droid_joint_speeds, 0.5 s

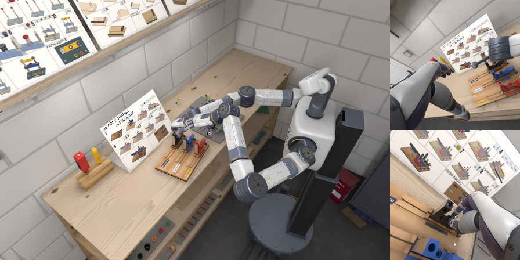R joints 89 -10 -95 40 57 -65 65, 738 90 86, 5 0 -100, 99 -10 5, 0, tips 16 39 124, 16 55 125, 7 45 63, -10 43 56, -22 42 51. L joints 114 60 -81 114 75 -85 54, 540 249 338, 17 0 -99, -99 0 -17, 96, tips 15 12 123, 21 -106 124, 4 -106 125, -13 -107 122, -28 -104 102. Torso joints 667. Base. Camera 216 1123 1253, 26 -67 -70, -93 -36 -1

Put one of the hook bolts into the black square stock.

[-0.01, 0.00, 0.00, -0.01, 0.00, 0.01, 0.00, 1.00, 0.000, 0.000, 0.000, 0.000, 0.000, 0.000, 0.000, 0.000, 0.000, 0.000, 0.000, 0.000, 0.000, 0.000, 0.000, 0.00, 0.00, 0.00, 0.00, 0.00, 0.00, 0.00, 0.00, 0.000, 0.000, 0.000, 0.000, 0.000, 0.000, 0.000, 0.000, 0.000, 0.000, 0.000, 0.000, 0.000, 0.000, 0.000, 0.000, 0.000, 0.000, 0.000]
